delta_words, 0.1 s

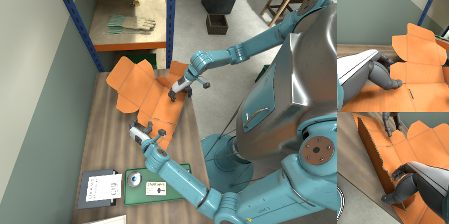R 86 657 459, 22 98 3, -96 22 -15, 65, tips 15 10 125, 21 94 125, 4 86 125. L -98 651 312, 15 53 84, 98 0 -18, 40, tips 15 -20 124, 21 -74 125, 4 -74 125. Base. Camera 684, 2 87 49, 100 -2 0

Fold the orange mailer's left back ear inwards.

R right 5 down 10 away 2 tipaway 1 tipright 2 close 3t500500500i499494501m500500500 L right 26 up 11 near 7 ccw 1 tipleft 1 open 1t500500500i500500500m500500500
